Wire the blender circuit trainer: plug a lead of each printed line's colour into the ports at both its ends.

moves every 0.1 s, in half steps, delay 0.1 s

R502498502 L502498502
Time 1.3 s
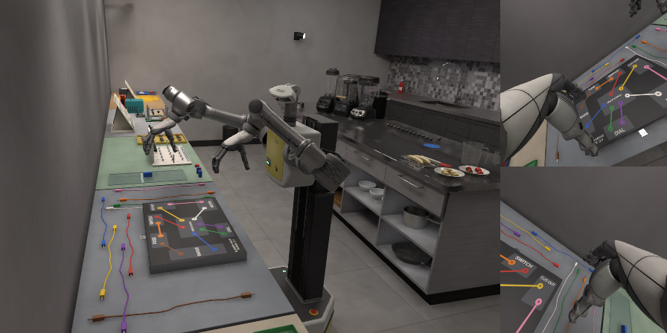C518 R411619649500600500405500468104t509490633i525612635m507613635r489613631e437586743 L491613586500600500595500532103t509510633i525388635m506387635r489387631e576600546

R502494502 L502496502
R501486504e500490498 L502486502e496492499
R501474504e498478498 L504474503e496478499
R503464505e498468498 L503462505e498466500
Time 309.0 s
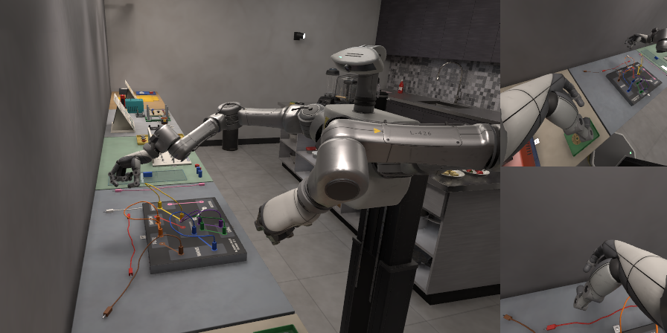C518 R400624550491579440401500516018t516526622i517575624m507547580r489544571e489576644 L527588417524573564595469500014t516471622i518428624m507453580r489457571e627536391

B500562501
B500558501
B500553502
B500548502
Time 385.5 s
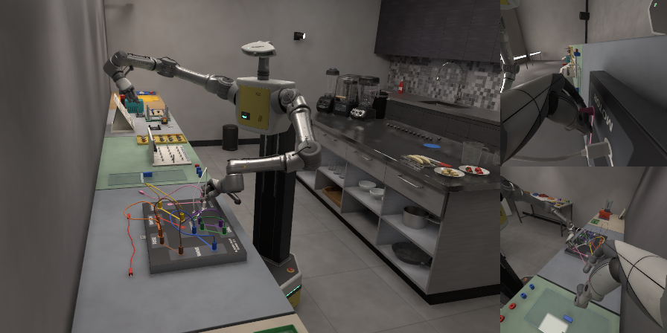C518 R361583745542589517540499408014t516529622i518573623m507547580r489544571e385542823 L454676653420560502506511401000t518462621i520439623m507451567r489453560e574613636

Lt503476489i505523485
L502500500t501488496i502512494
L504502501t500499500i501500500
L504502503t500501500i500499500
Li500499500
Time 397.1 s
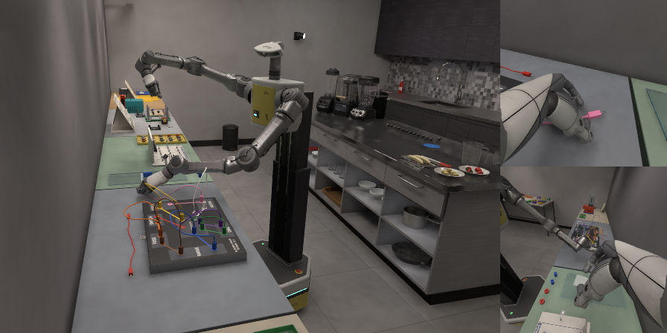C518 R378583802545589505513499401014t516529622i518573623m507547580r489544571e422542871 L380684687451579537560500580018t516474622i518425623m507453580r489457571e509636686

L487514514t501496500i500505500
L485518516
L488516510t500496500i500505500
L493510507t501496500i501505500
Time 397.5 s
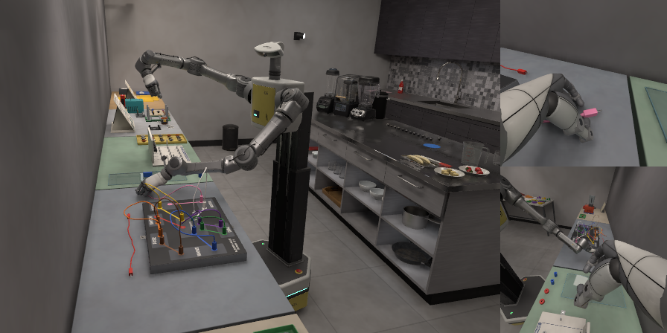C518 R378583802545589505513499401014t516529622i518573623m507547580r489544571e422542871 L377687689451579538560500580014t516471622i518428623m507453580r489457571e506636690

L499506504t501496500i501505500
Lt500496501i500504501
Lt500497501i500504501
L502504498t500496501i500505500
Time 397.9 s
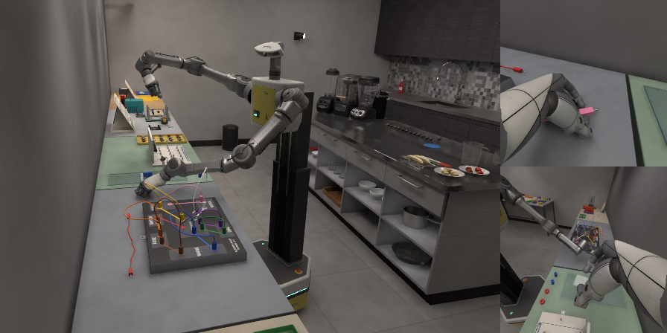C518 R378583802545589505513499401014t516529622i518573623m507547580r489544571e422542871 L376688690451578537560500580007t517466622i519433624m507453580r489457571e504635693

Lt501496500i501505500
Lt501496500i501505500
Lt500495498i501506497
Lt502482493i503517490m500500497r500500498
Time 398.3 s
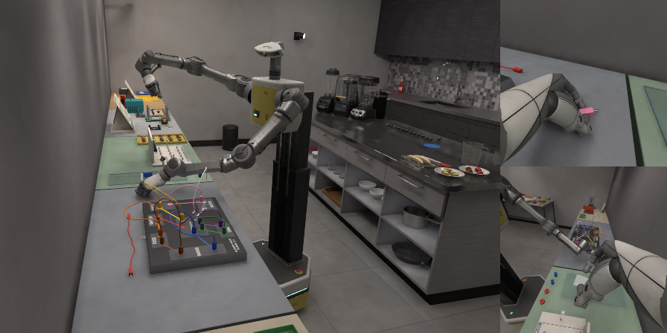C518 R378583802545589505513499401014t516529622i518573623m507547580r489544571e422542870 L376688690451578537560500580002t517463622i519437624m507453580r489457571e504635693

Lt504471485i506527480r500500497
L505498497t504468484i507529479m500500496r500500497
L509478494t504468484m500500497r500500497
L512450490498502498500t504468484m500500497r500500497e509488463
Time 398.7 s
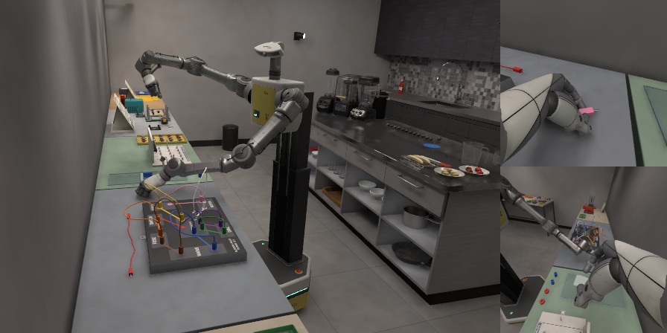C518 R378583802545589505513499401014t516529622i518573623m507547580r489544571e422542870 L376688690451579537560500580000t518462621i519439623m507453577r489456568e504635693

L515416484490508490500t503472487i506525483m500500497r500500497e501466439
L520390479480516478500t502478490i504521487m500500497r500499497
L525378476469524468500t502477490m500500497r500499497
L527380472460530462500t503474488i505524484m500500497r500499497
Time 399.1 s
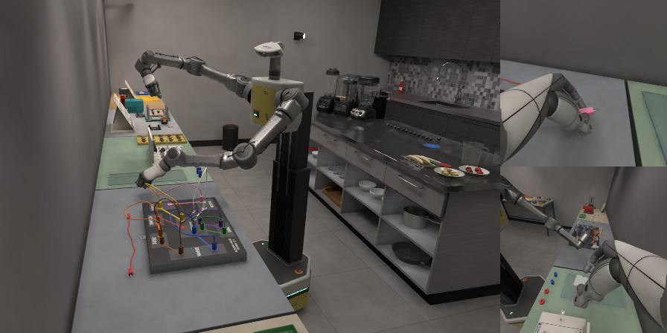C518 R378583802545589505513499401014t516529622i518573623m507547580r489544571e422542871 L379673687459585534564501577000t518462622i519438623m507453573r489456565e505630681

L535398464454534461500t503472486i505527481m500500497r500499497
L542422457452534461500t504469483i506529478m500500497e474408451
L550456450450532462500t504469483m500499498r500499498e487426459
L557484445447530466500t504468483r500498499e498448465
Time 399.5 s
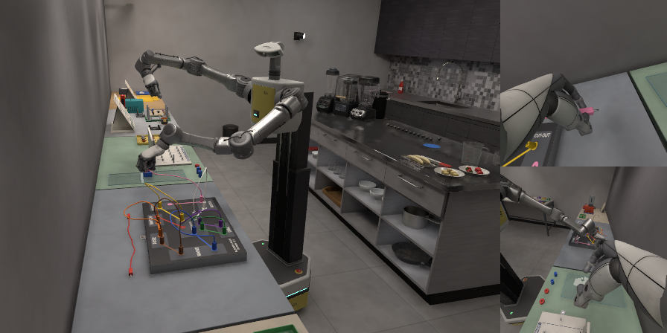C518 R378584802545589505513499401014t516529622i518573623m507547580r489544571e422542871 L386654679488599510580504560000t518462622i519438623m507453569r489455561e501612668

L559500444446530472500t504469483m500498499
L559504442445530476500t504469483
L561506442443530478500t504469483
L566510441442530481500t504468483
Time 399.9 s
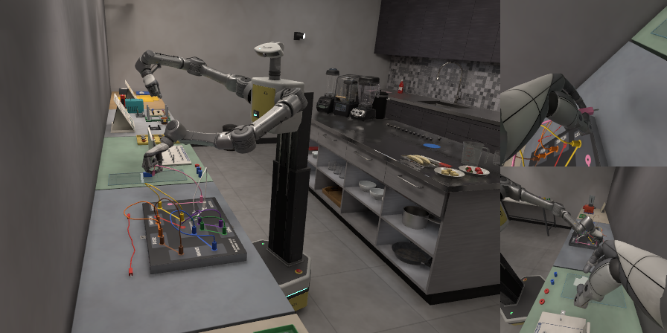C518 R378583802545589505513499401014t516529622i518573623m507547580r489544571e422542871 L399652665507595471592505539001t518462622i519438623m507451568r489453560e504604660

L571512436442528485500t504468483e546490458
L575518432443528490500t504469483e555492455
L568542437452522493500t504469483e552510469
L556566447464516496500t504469483e543528485
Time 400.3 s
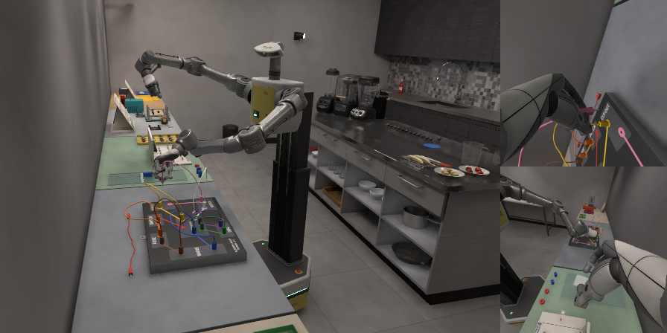C518 R378583802545589505513499401014t516529622i518573623m507547580r489544571e422542871 L414655649504570429599507513001t518461622i519438623m507451568r489453560e517603649

L534566468478510498500t504468483e524532500
L514548488t503473486i506526482m500500499
L502530498t502478490i504521487m500500498r500499498
L504520501t501483493i503516491
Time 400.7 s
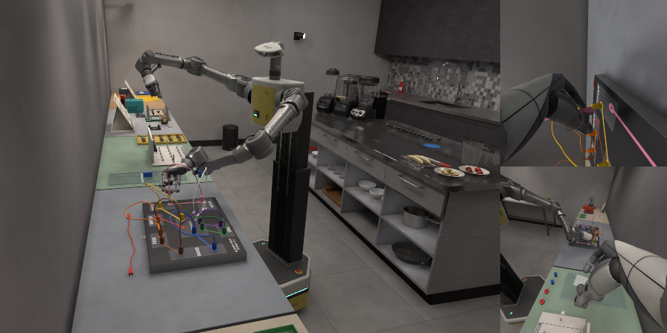C518 R378583802545589505513499401014t516529622i518573623m507547580r489544571e422542871 L420667642501560420600507506001t518462622i519438623m507451567r489453560e521608649

L504508501t501486494i502514492r500500499
L504502499t501486494m500500501
Lt501486495r500501501
Lt501485495i503514493
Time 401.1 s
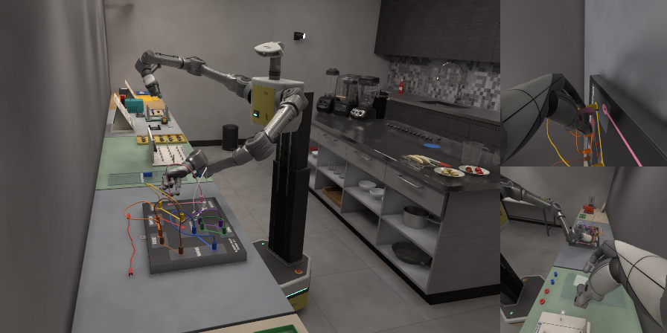C518 R378583802545589505513499401014t516529622i518573623m507547580r489544571e422542871 L420669643501560420600507506001t518462622i519438623m507451566r489453559e521609650

Lt501485494
L502504498499500506500t501485494
L504510499496500511500t501485494
L506512499t502486494
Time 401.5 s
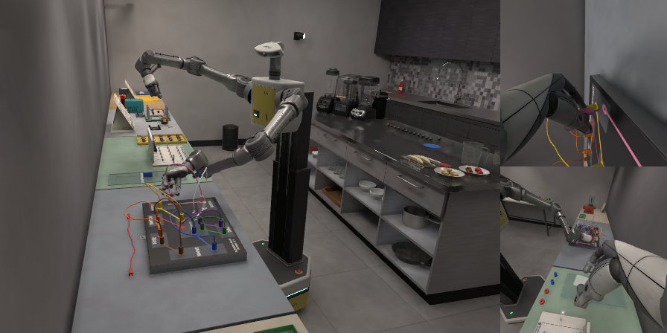C518 R378583802545589505513499401014t516529622i518573623m507547580r489544571e422542871 L420669642500560420599508506001t518462622i520438623m507451567r489453560e521610650

L504508501t501486494
L502506500t501486494
L502506500t501486495
L504506501t502486495
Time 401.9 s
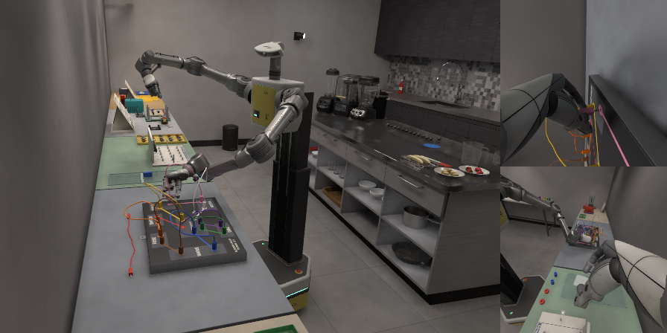C518 R378583802545589505513499401014t516529622i518573623m507547580r489544571e422542871 L420672642498559419599512506001t518462621i520438623m507451567r489453560e522612651

L504504501t502486495
L504504499t502486494
L502504498t502486494
Lt502484494i502516492m500500501
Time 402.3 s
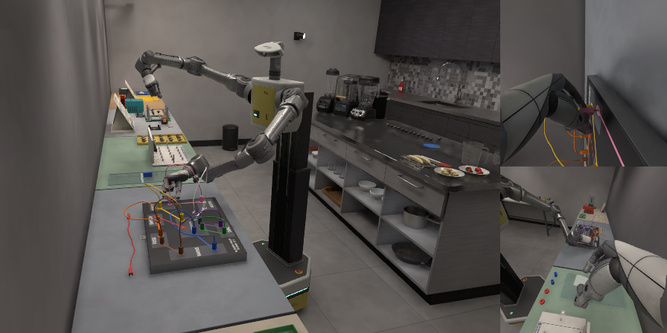C518 R378583802545589505513499401014t516529622i518573623m507547580r489544571e422542871 L420673642498559419599512506001t518462622i520438623m507451567r489453560e522613651

Lt503481492i503519489
Lt503477490i503522486
Lt503474488i504524484
Lt504471485i506527481
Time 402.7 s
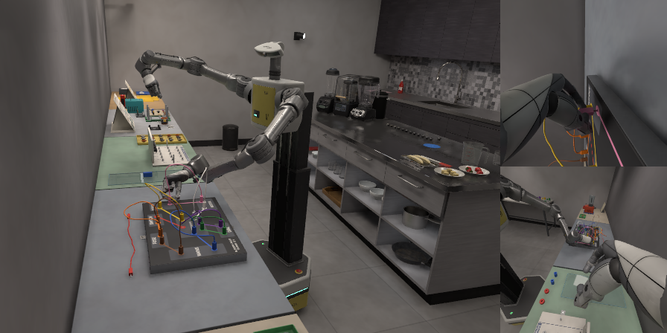C518 R378583802545589505513499401014t516529622i518573623m507547580r489544571e422542871 L420673642498559419599512506001t518462622i519439623m507451568r489453560e522613651

Lt504468483i506529479
L504502499t504468483
L505510497t504468483
L505518493t504468483
L505520493t504469483
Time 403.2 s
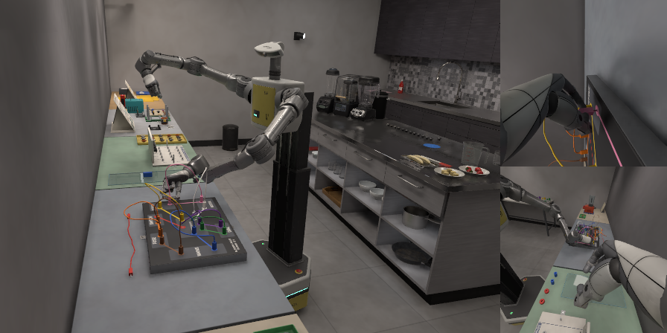C518 R378583802545589505513499401014t516529622i518573623m507547580r489544571e422542871 L420674642498559419599512506000t518461621i519438623m507451568r489453560e522613651

L505522493t504469483
L505526493t504469484e497508508
L506524491t504469484e497506506
Lt504469484i507529478e497504504
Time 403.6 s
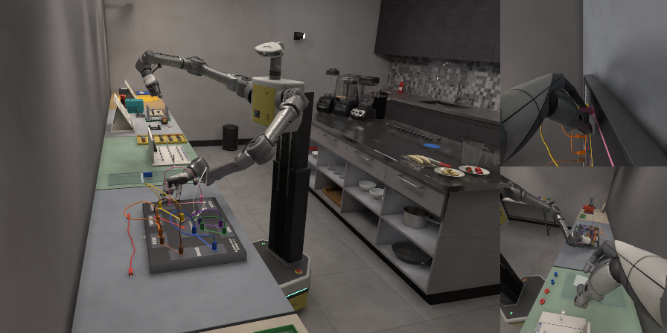C518 R378583802545589505513499401014t516529622i518573623m507547580r489544571e422542870 L420676642497559419599512506000t518461621i519438623m507451568r489453560e522614652

Lt504469484
Lt504469484
Lt504469485
Lt504469485
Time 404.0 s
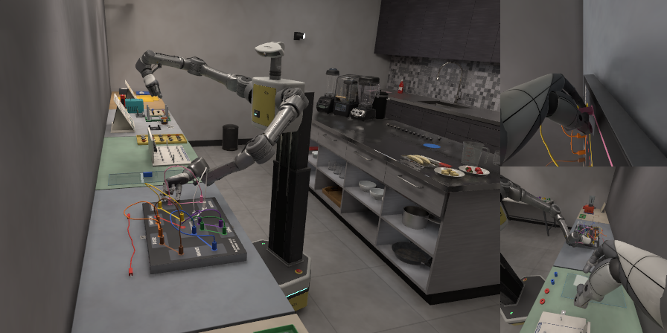C518 R378583802545589505513499401014t516529622i518573623m507547580r489544571e422542870 L420676642497559419599513506001t518461621i519438623m507451568r489453560e521614652

L507516495t504469485
L505506497t504469485
L502500500t504469485
L502496500500500500500t504469484
Lt504469484i507529479
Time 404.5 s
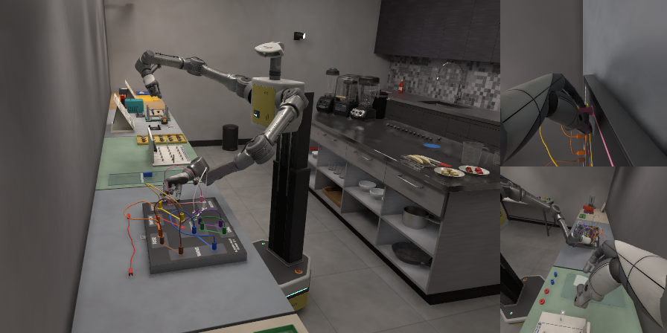C518 R378584802545589506513499401014t516529622i518573623m507547580r489544571e422542870 L420676642498559419599512506001t518461621i519438623m507451568r489453560e521614652

L504498501t504469484
L504500501t504469484
Lt503473487i506526482m500500499
Lt502478490i505522486m500500498r499499499
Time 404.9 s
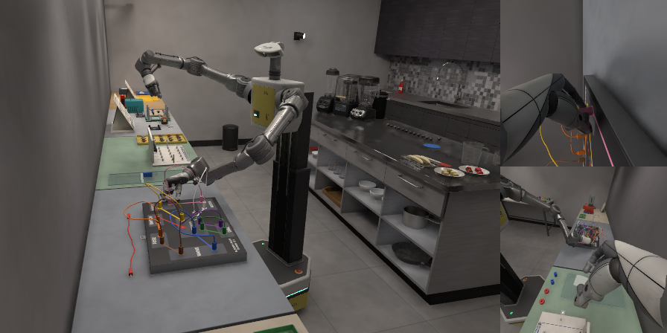C518 R378583802545589505513499401014t516529622i518573623m507547580r489544571e422542871 L420676642498559419599512506000t518461621i519438623m507451568r489453560e522614652

Lt501483493i503517490
Lt501484494i503516492r500499499
L502502498t501491497i501509496
Lt500499500i497502500m500500501r500500501
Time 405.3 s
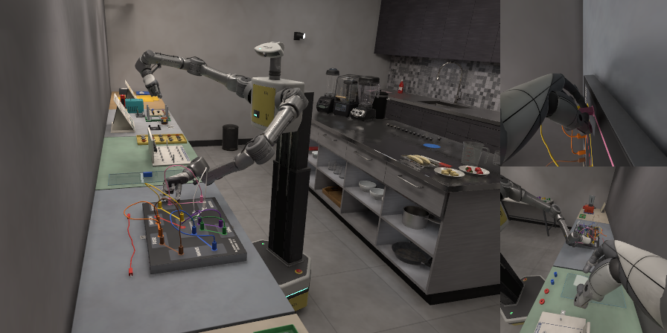C518 R378583802545589505513499401014t516529622i518573623m507547580r489544571e422542871 L420676642498559419599512506000t518461621i523439623m507451566r488453559e522614652

Lt500501500i496499500
Li499499500
Lt500500499i499499499
Lt500501500i499499500
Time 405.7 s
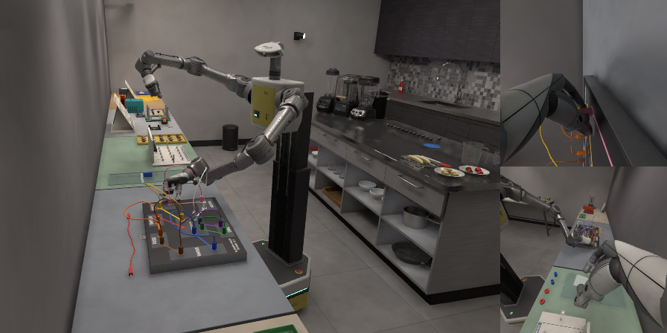C518 R378583802545589505513499401014t516529622i518573623m507547580r489544571e422542871 L420676642498559419599512506003t517464622i520437623m507451567r489453560e521614652

Lt500504500i499496500
Lt498509500i498489500m500501505r501502504
Lt498511501i498488500m500501506r501503507
Lt499507500i499492500m500503509r500502506
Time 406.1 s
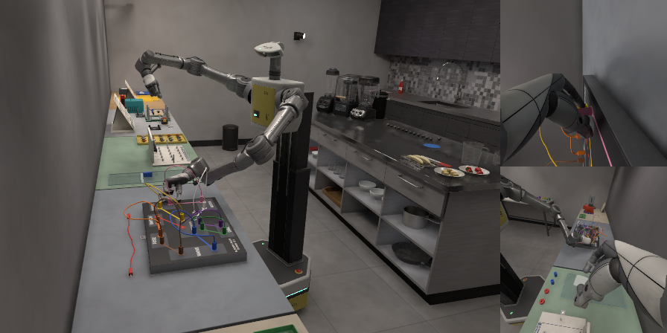C518 R378583802545589505513499401014t516529622i518573623m507547580r489544571e422542871 L420676642498559419599512506012t517469621i518430623m507452569r489454562e521614652

Lt500503500m500501508r500501506
Lm500500506r500501505
Lm500499504
hold
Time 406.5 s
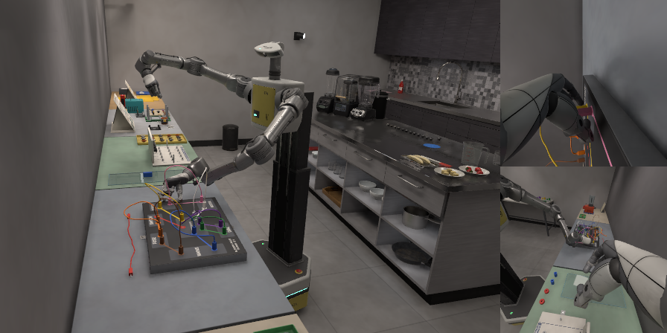C518 R378583802545589505513499401014t516529622i518573623m507547580r489544571e422542871 L420676642498559419599512506019t516474622i517424623m507453579r489456570e521614652

L502500500r500500501
hold
L503492507
L504476521
L505454538
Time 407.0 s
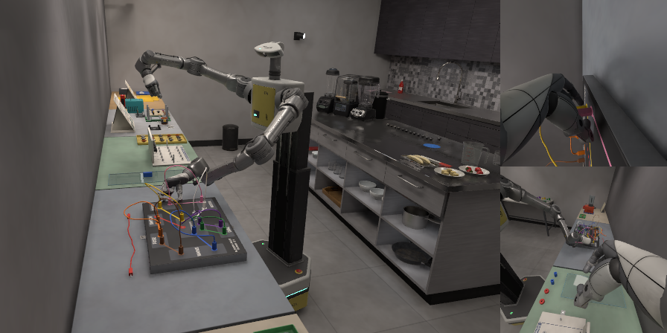C518 R378583802545589505513499401014t516529622i518573623m507547580r489544571e422542871 L420676643498559419599512506019t516474621i517424623m507453580r489456571e521614652

L506430548e485476495
L504406545e483464491
L502388535e484454485
L502376523e485446481
